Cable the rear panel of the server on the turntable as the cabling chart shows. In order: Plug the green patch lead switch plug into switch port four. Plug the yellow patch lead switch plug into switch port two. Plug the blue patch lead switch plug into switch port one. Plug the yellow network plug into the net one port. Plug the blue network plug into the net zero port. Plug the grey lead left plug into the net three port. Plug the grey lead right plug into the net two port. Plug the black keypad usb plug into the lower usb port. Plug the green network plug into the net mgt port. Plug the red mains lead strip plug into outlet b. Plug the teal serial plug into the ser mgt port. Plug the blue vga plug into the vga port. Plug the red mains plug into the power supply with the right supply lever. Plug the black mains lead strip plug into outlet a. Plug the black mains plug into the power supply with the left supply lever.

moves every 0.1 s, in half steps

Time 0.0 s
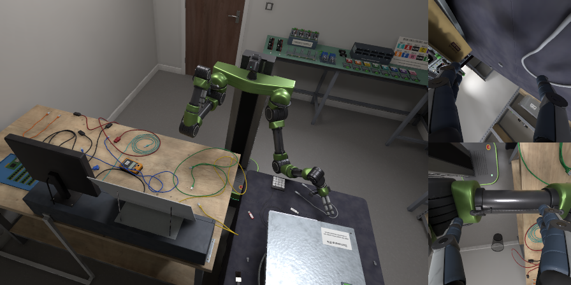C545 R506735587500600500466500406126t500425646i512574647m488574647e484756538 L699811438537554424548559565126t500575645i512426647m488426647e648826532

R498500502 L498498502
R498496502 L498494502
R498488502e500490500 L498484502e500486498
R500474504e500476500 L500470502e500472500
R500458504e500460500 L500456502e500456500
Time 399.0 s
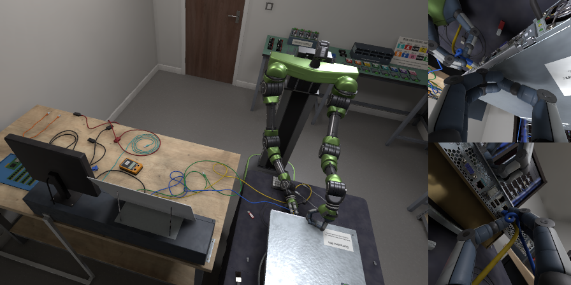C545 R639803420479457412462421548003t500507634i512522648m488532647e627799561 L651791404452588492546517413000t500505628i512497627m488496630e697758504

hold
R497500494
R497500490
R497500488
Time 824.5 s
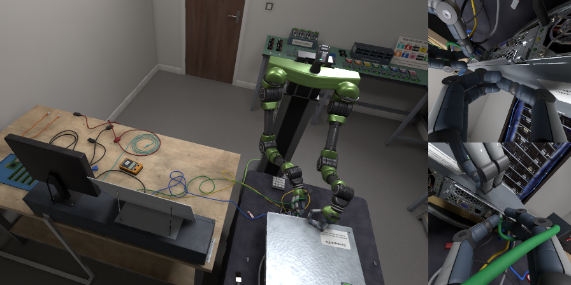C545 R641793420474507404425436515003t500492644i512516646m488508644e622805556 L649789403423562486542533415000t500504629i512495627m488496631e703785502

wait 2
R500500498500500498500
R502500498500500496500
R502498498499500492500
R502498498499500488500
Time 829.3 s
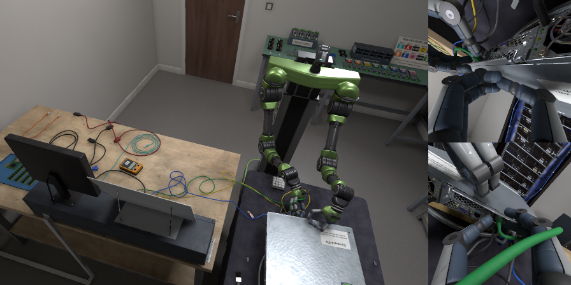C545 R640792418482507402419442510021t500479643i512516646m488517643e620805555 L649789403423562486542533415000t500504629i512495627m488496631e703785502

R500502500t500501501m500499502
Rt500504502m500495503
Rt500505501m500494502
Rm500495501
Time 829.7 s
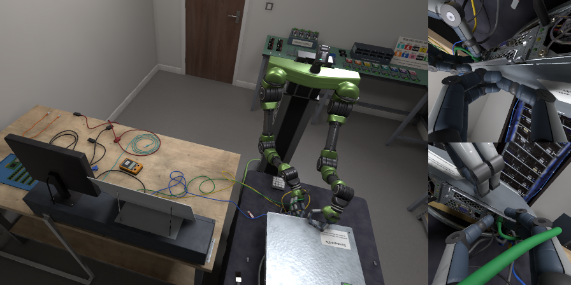C545 R640793418482507402419442510017t500481645i512516646m488515646e620805555 L649789403423562486542533415000t500504629i512495627m488496631e703785502

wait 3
R500498500m500499500
R500496500
R501490506
R502486516
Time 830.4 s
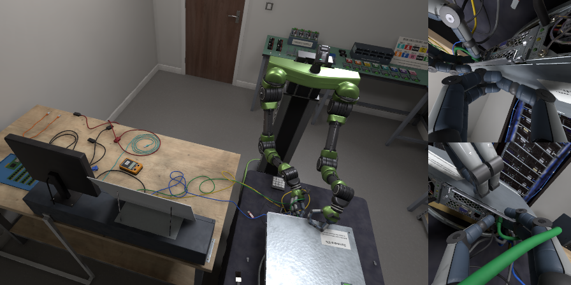C545 R640792418482508402419442510015t500483645i512516646m488512647e620805555 L649789403423562486542533415000t500504629i512495627m488496631e703785502

R503484528
R503482540502500500500
R498480553508500499500
R493478561516500498500
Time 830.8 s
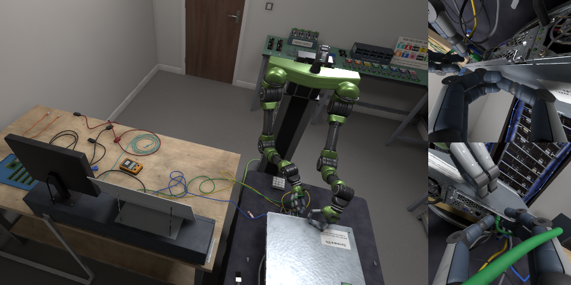C545 R641790423482509402419442509014t500483645i512516646m488510646e620807558 L649789403423562486542533415000t500504629i512495627m488496631e703785502

R485480570524500495500
R475478576530500494500
R476480563524502497500
R481484543
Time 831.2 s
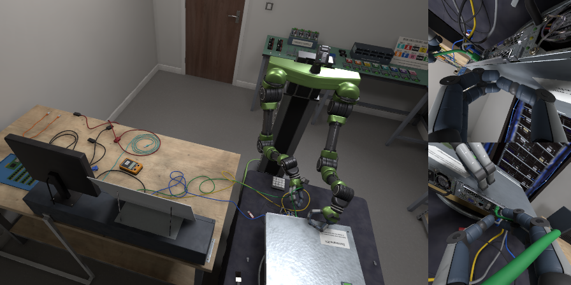C545 R638788433484522404418443501010t500483645i512510645m488509646e619808561 L648789403423562486542533415000t500504629i512492629m488496631e703785502

hold
hold
hold
hold
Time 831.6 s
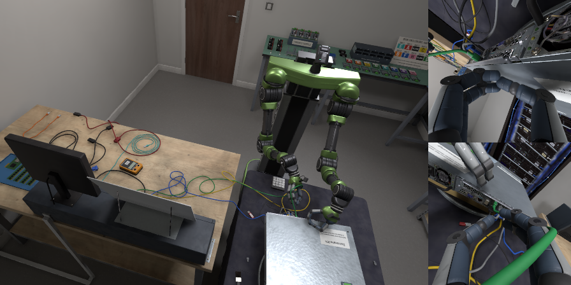C545 R637788434483525405418443499010t500483645i512508645m488511646e619808561 L648789403423562486542533415000t500504629i512493629m488496631e703785502

hold
hold
hold
R499492506
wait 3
R500498502504502500500
R502504498512502497500
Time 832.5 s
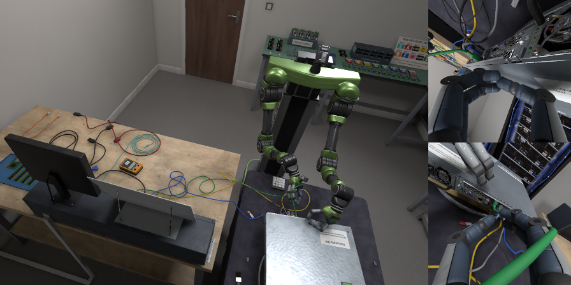C545 R638788434483527405418443499010t500483645i512508645m488511646e619808561 L649789403423562486542533415000t500504629i512493629m488496631e703785502

R506510499524500495500i500508502
R506514503533500494500
R505512507537500493500
R503510510535502494500
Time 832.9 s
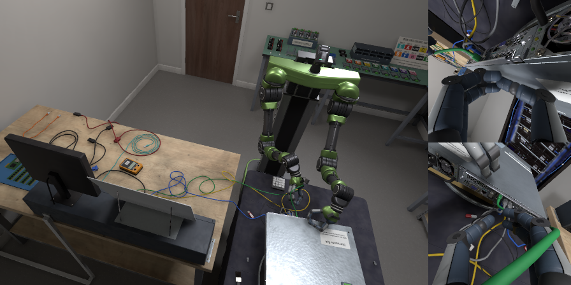C545 R639790435484543411416447489013t500483645i512514646m488511646e620805555 L649789403423562486542533415000t500504629i512494628m488496631e703785502

R503508512532502494500
R503506510528500495500
R501504508522500497500
hold
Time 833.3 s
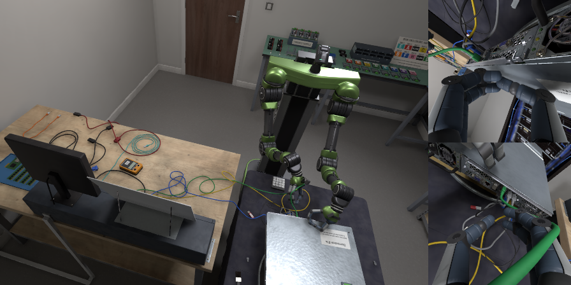C545 R639792437485554417415451483014t500483645i512515647m488511646e620802549 L649789403423562486542533415000t500504629i512494627m488496631e703785502

R500500502506500499500
hold
hold
hold
Rt500487500i500491499m500490495
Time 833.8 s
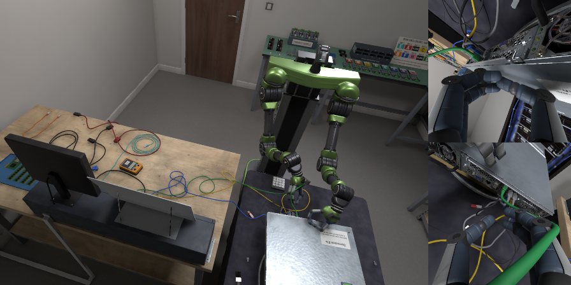C545 R639792437485556419414452482014t500482645i512515647m488511646e620802548 L649789403423562486542533415000t500504629i512494627m488496631e703785502

Rt500477501i500479490m500480490
Rt500478500i500479490m500480489
Ri500480488m500481487
Ri500484488m500487489
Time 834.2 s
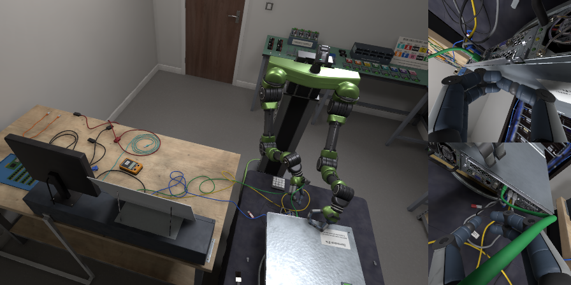C545 R639792437485556419414452482013t500459646i512491635m488487632e620802548 L649789403423562486542533415000t500504629i512494627m488496631e703785502

Ri500488489m500492490
Ri500493491m500495492
Ri500496492m500497493
Ri500497492m500497492
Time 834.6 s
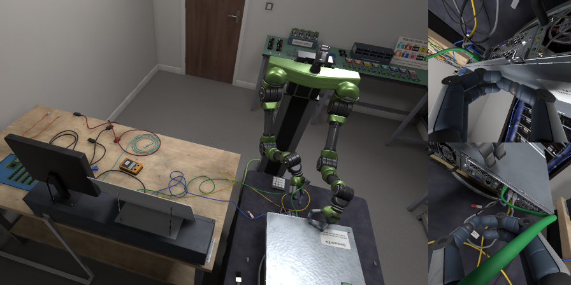C545 R639792437485556419414452482006t500458645i512482624m488481623e620802548 L649789403423562486542533415000t500504629i512494627m488496631e703785502

Ri500497492m500498492
Ri500498492m500499492
Ri500499493m500499493
Ri500499493m500499493
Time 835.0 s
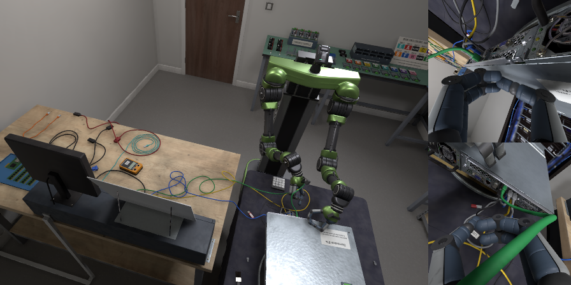C545 R639792437485556419414452482004t500458645i512479613m488479612e620802548 L649789403423562486542533415000t500504629i512494627m488496631e703785502

Ri500500493m500500493
Ri500500493m500500493
R498502502i500500493m500500494
R483504510500496500500
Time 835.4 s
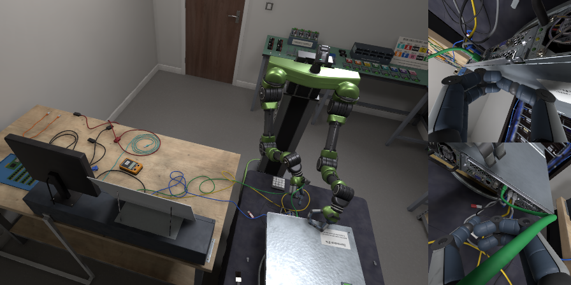C545 R639792437486556419414452482003t500458645i512479604m488478604e620802548 L649789403423562486542533415000t500504629i512494627m488496631e703785502

R462506519500492500500
R439508530500486500500
R422510540500480500500
R413510549500474500500
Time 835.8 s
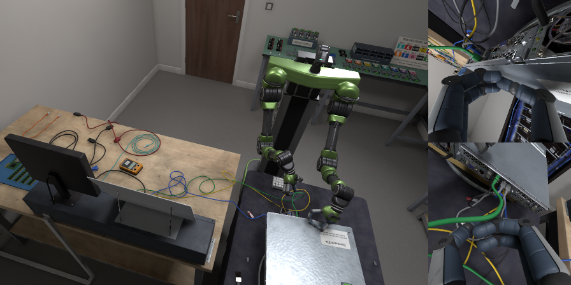C545 R630793442492556418416452475003t500458645i512479603m488478603e616804552 L649789403423562486542533415000t500504629i512494627m488496631e703785502

R408510556500470500500
R409506560500470500500
R415504559500470500500
R439502544500478500500
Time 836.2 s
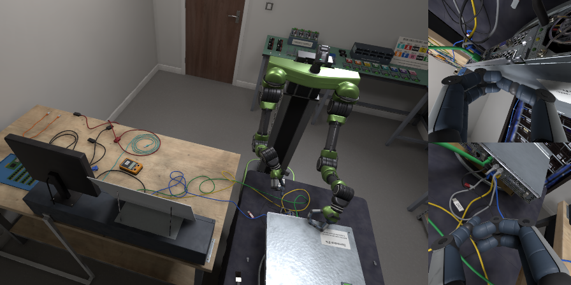C545 R616794451506556417421451462003t500458645i512479603m488478603e609807557 L649789403423562486542533415000t500504629i512494627m488496631e703785502

R465500526
hold
hold
hold
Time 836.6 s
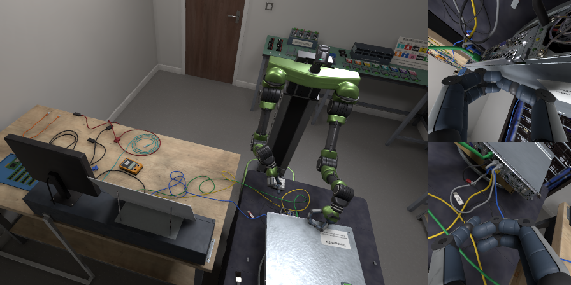C545 R613794453509556418423452459003t500458645i512479603m488478603e606807559 L649789403423562486542533415000t500504629i512494627m488496631e703785502

R500500500
hold
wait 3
L500514502500500500500
L500506502
